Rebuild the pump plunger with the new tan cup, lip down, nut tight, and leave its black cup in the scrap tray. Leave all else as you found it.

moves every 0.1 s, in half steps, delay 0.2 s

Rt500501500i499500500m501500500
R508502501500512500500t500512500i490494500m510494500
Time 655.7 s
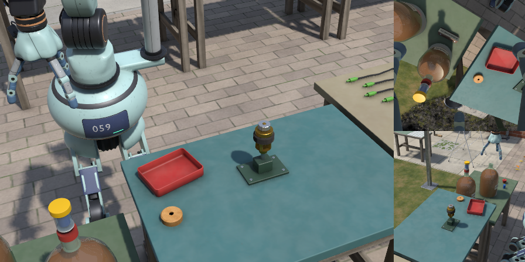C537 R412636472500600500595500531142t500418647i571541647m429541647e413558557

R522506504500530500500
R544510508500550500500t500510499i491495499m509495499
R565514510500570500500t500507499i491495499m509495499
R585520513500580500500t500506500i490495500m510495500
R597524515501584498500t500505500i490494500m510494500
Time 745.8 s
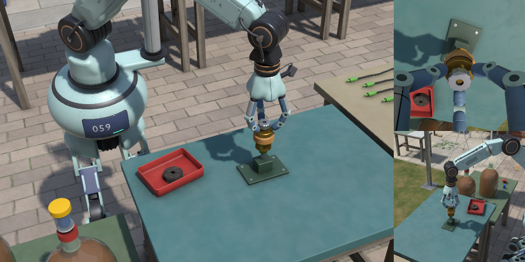C537 R532680493500600500526500403037t500474646i523513647m477513647e463586535

R500500500500380500500
R500500500500382500500
R500500500500382500500t500499500
R500500500500380500500
R500500500500382500500
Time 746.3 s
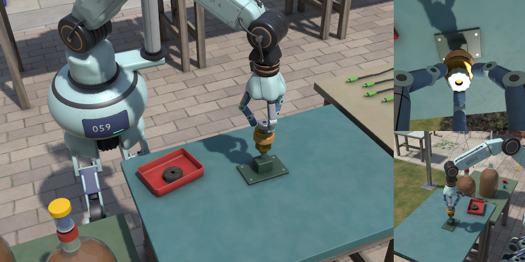C537 R532680493500600500598500480037t500474646i523513647m477513647e463586535

R500500500500380500500
R500500500500382500500
R500500500500380500500
R500500500500380500500t500505500i496497500m504498500
R500500500500382500500
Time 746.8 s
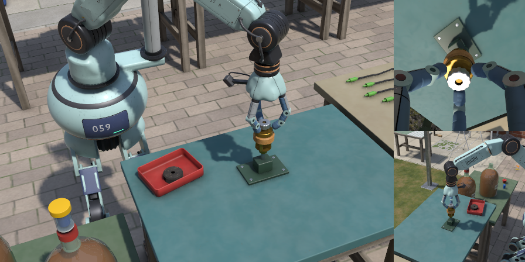C537 R532680493500600500561500579038t500473646i523513647m477513647e463586535

R500500500500382500500t500505500i495497500m504497500
R500500500501380498500t500505500i496498500m504497500
R500500500501388498500t500505498i493496497m507496497
R500500500500430500500t500510495i486491492m513493493
Rt500515493i482488489m519490489
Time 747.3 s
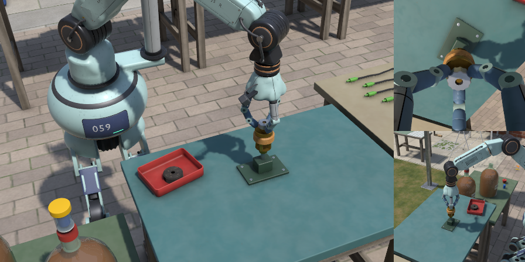C537 R532680493500600500456500590028t500478647i519511647m481510647e463586535

R500500500500496500500t500512495i485490492m515492492
R500498500t500509496i488492494m511494494
hold
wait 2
R500498500498550499500
R500498500498600499500
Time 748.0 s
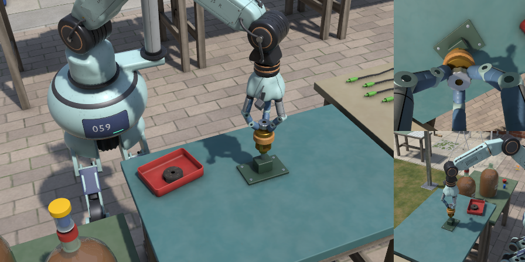C537 R532680493500600500430499572025t500479646i518510646m482510646e463586535

R500498500500618500500t500510496i487492493m512493494
R500498500500618500500t500511495i485491492m514492493
R500498500500620500500t500513494i483490491m515491492
R500498500500618500500i482490490m516490491
R498498499500618500500t500514494
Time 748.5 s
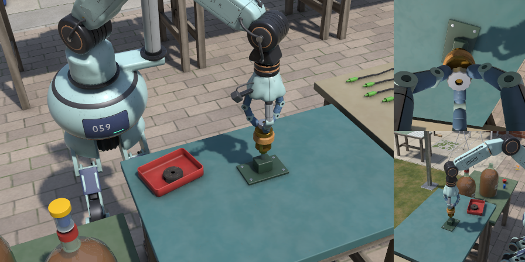C537 R532680493500600500504500600025t500479646i518509646m483511646e463586536

R498498499500622500500
R500498500500620500500
R499498502500620500500
R499498502500620500500
R499498502500622500500
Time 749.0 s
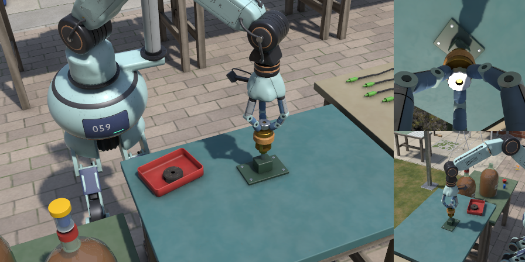C537 R532680493500600500591500542025t500479646i518509646m483511646e463586535

R499498502500622500500m515489492
R499498502500618500500
R499498502500622500500
R500498500500622500500
R500498500500618500500
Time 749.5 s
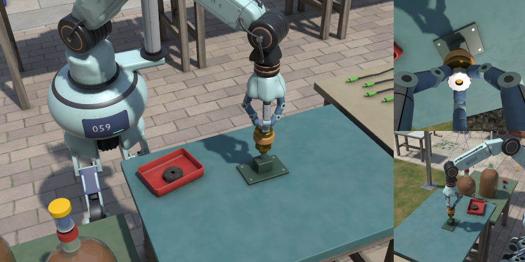C537 R532680493500600500578500437025t500480646i518510646m483510646e463586535

R499498502500618500500
R499498502500618500500
R500498500500620500500
R500498500500622500500
R502498501500620500500
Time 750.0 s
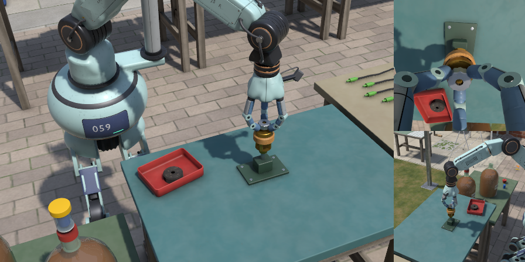C537 R532680493500600500478500402025t500480646i518510646m483510646e463586535

R502498501500620500500
R500498500500620500500t500510496i486492493m512491494
R500498500499620502500t500503499i495497498m504497498
R500500500499604502500t500499500i501500500m499501500
R502500501498522499500t500497500i503502500m497502500
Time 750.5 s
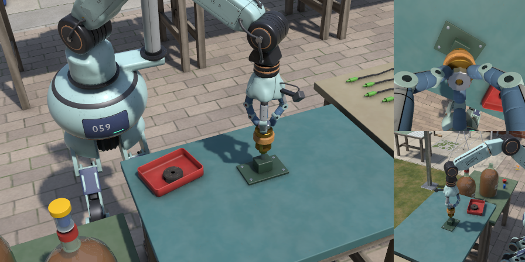C537 R532680493500600500403500478025t500479646i518510646m483510646e463586535

R500500500500432500500t500496500i503502500m496502500
R500500500500390500500
R500500500500380500500i502501500
R500500500500380500500t500499500m498500500
R500500500500380500500t500499500i501501500
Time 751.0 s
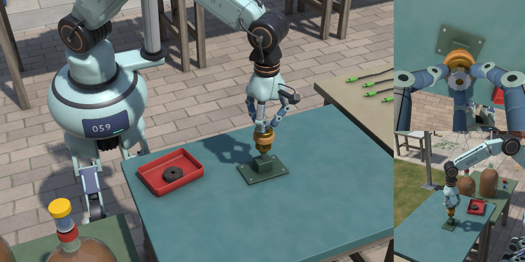C537 R532680493500600500403500474034t500475646i521512647m479513646e463586535

R500500500500382500500i501501500m499500500
R500500500500382500500t500499500
R500500500502382501500
R500500500502382501500
R500500500500380500500
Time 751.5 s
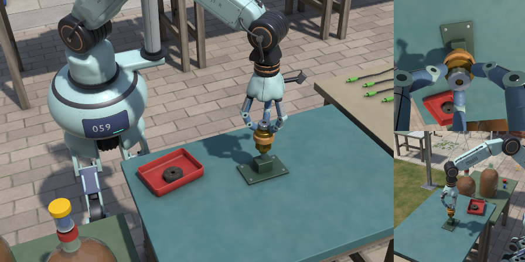C537 R532680493500600499482499402037t500474646i523513647m477513646e463586536

R500500500500382500500
R500500500500380500500
R500500500500382500500
R500500500500382500500
R500500500502378501500
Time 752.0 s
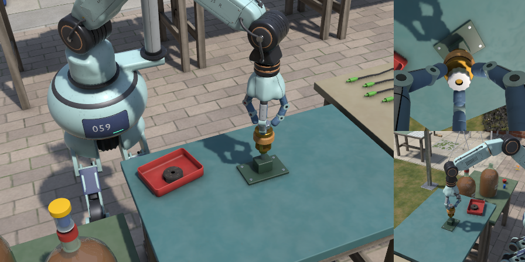C537 R532680493500600500580500440037t500473646i523513647m477513646e463586535

R500500500502380501500
R500500500500380500500
R500500500500382500500
R500500500500382500500
R500500500500380500500
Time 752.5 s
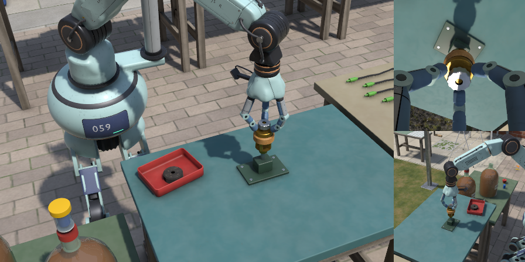C537 R532680493500600500589500545037t500473646i523513647m477513646e463586535

R500500500501382498500t500505500i496498500m504498500
R500500500501378498500
R498500499500382500500t500505500i496498500m504498500
R500500500500380500500t500504500i496498500m504498500
R500500500500388500500t500505498i494496497m506496497
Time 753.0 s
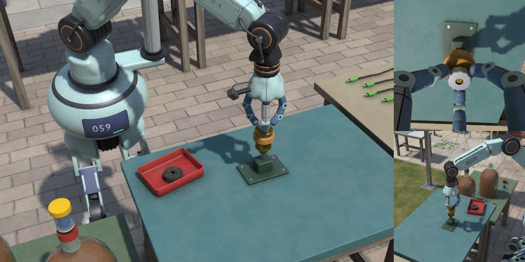C537 R532680493500600500499500600031t500477646i521512647m480512646e463586535

R500500500500430500500t500510495i487492493m513493493
Rt500514493i482489490m518490490
Ri483489491
hold
R500498500500508500500
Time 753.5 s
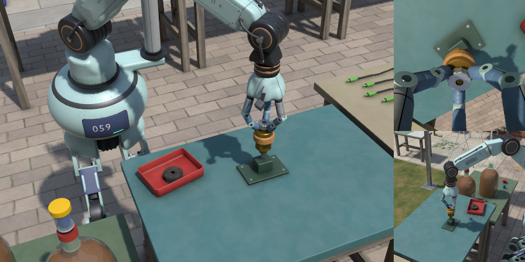C537 R532680493500600500430500572025t500480646i518511646m482510646e463586535

R500498500500550500500i484490491
R500498500498594499500
R500498500498616499500
R500498500500620500500
R500500500500618500500
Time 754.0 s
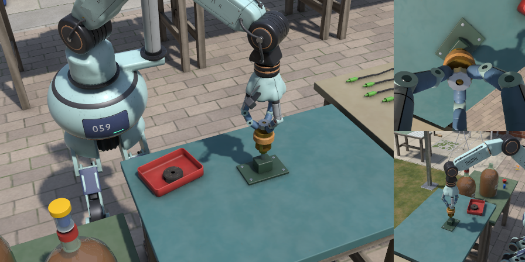C537 R532680493500600500460500592025t500480646i518510646m483511646e463586535

R500500500500620500500
R499498502500620500500
R500498500500622500500
R500498500500620500500m515490492
R499498502500620500500
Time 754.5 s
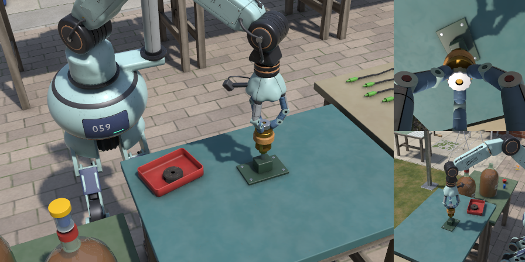C537 R532680493500600500564500577025t500480646i518509646m483511646e463586535

R499500502500618500500
R499500502500620500500
R499498502500620500500
R500498500500618500500
R500500500500618500500i483492491m515489491
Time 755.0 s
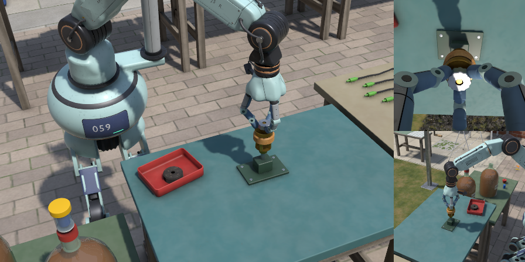C537 R532680493500600500597500476025t500480646i518510646m483510646e463586535

R499498502500622500500
R499498502500622500500
R500500500500618500500
R500498500500618500500
R500498500500620500500
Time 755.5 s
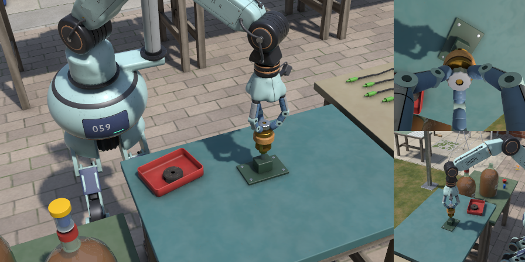C537 R532680493500600500521500402025t500480646i518510646m483510646e463586535

R500500500500622500500
R500498500498620499500
R500498500498618499500
R500500500500620500500t500510496i487493494m512492494
R500498500500618500500t500503499i496497498m504497498
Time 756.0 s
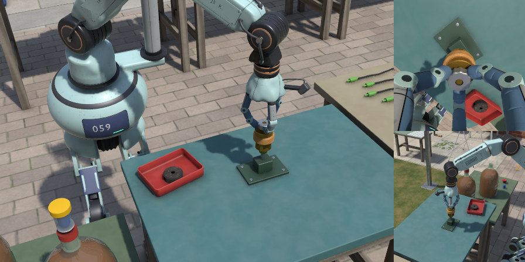C537 R532680493500600500422500438025t500480646i518510646m483510646e463586535

R500498500500602500500t500499500i501501500m499500500
R500500500500522500500t500497500i502502500m497501500
R500500500500432500500t500496500i503502500m497501500
R500500500500388500500m498501500
R500500500500380500500t500499500
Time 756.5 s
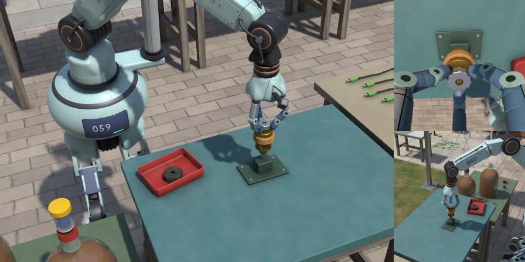C537 R532680493500600500401500515029t500477646i520511646m481511646e463586535

R500500500500380500500t500499500i501501500m498501500
R500500500500380500500t500499500i501501500m498502500
R500500500500380500500i501501500
R500500500500380500500t500499500
R500500500500380500500i501500500
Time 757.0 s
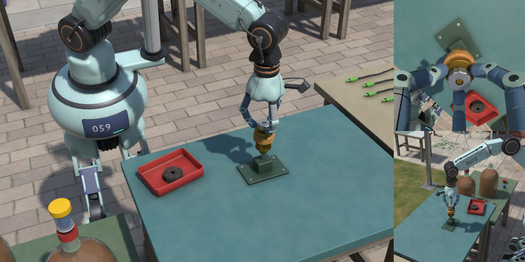C537 R532680493500600500441500420035t500474646i522513646m478512646e463586535

R500500500500382500500
R500500500500382500500
R500500500502380501500
R500500500502380501500
R500500500500382500500
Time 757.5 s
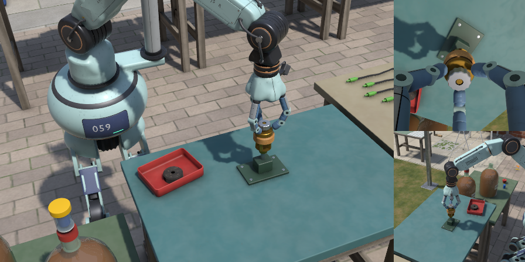C537 R532680493500600500546499411038t500473646i523513646m477514646e463586535

R500500500500380500500
R500500500500382500500
R500500500500382500500
R500500500500382500500
R500500500500382500500
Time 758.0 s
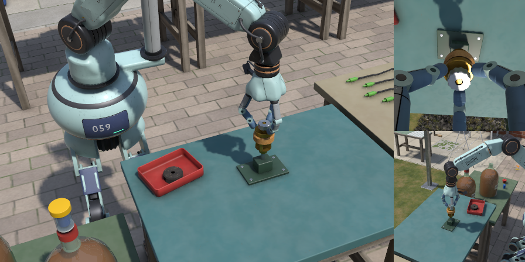C537 R532680493500600500600500502038t500473646i523513646m477514646e463586535

R500500500500380500500
R500500500500380500500
R500500500500382500500t500504500i496498500m503498500
R500500500500380500500
R500500500500380500500t500504500i496498500m503498500
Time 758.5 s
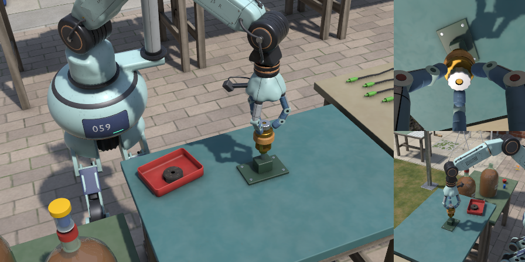C537 R532680493500600500542500591038t500473646i523513646m477514646e463586535

R500500500500382500500t500504500i496498500m504498500
R500500500500388500500t500504500
R500500500500428500500t500502499i497498499m502499499
Rt500507497i490493495m510495496
Rt500513494i484489491m516491491
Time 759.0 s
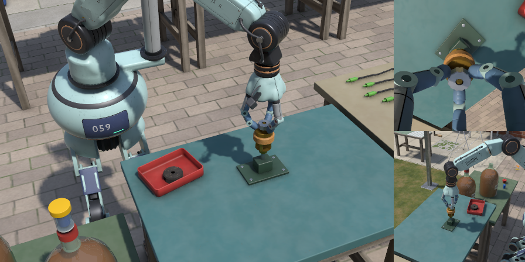C537 R532680493500600500440500580028t500478647i519512647m481511647e463586535

Rt500514493i483489489m518490490
R500500500501508498500i483489490m517491491
R500500500500548500500t500513494
R500498500500594500500
R500498500500614500500
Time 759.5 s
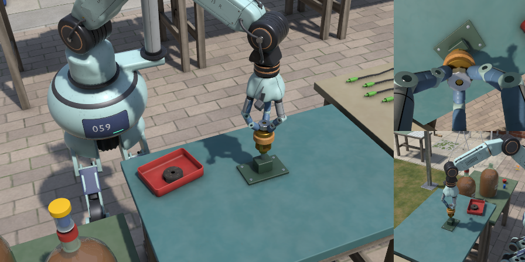C537 R532680493500600500432500574024t500480646i517510646m482510646e463586535

R500498500500618500500
R500500500500620500500
R500500500500618500500
R500498500500620500500
R500498500500620500500
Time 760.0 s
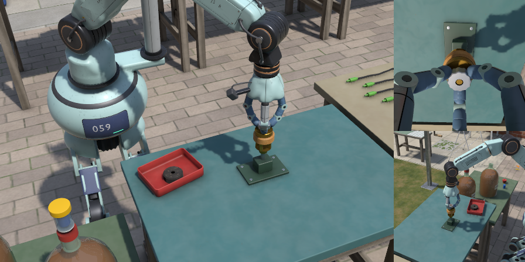C537 R532681493500600500525500597024t500480646i518510646m483511646e463586535

R500498500500622500500
R500498500500622500500
R500500500500620500500
R500500500500618500500
R500498500500620500500
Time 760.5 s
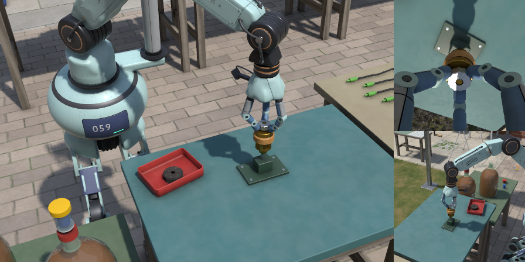C537 R532681493500600500598500520024t500480646i518510646m483511646e463586535

R500498500500620500500
R500500500500620500500
R500500500500620500500i483491491m515490491
R500498500500618500500
R500498500500620500500
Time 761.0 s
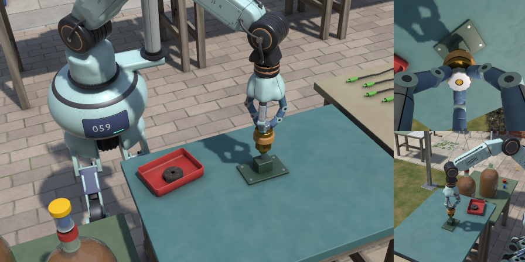C537 R532681493500600500561500421024t500480646i518510646m483510646e463586535

R500498500500620500500
R500498500500620500500
R499500502500620500500
R499498502500618500500
R500498500500622500500
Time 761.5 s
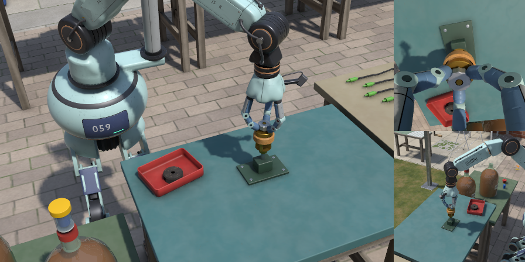C537 R532681493500600500456500410024t500480646i517510646m482510646e463586535

R500500500500620500500t500510496i487492494m512492494
R499498502499618502500t500503499i496497498m504497498
R500498500499602502500t500499500i501501500m499501500
R500500500500522500500t500497500i502502500m497502500
R500500500500430500500t500497500i502502500m497501500
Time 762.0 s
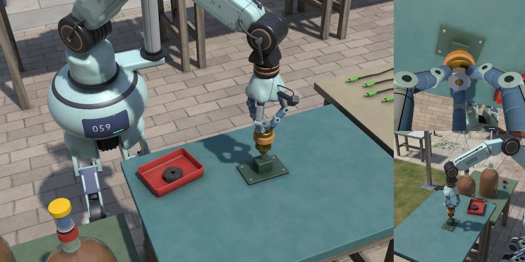C537 R532681493500600500400500499025t500479646i518510646m482510646e463586535

R500500500500388500500
R500500500500380500500t500498500i502501500m498501500
R500500500500382500500t500498500i502501500
R500500500500380500500i502501500m498501500
R500500500501380498500t500499500
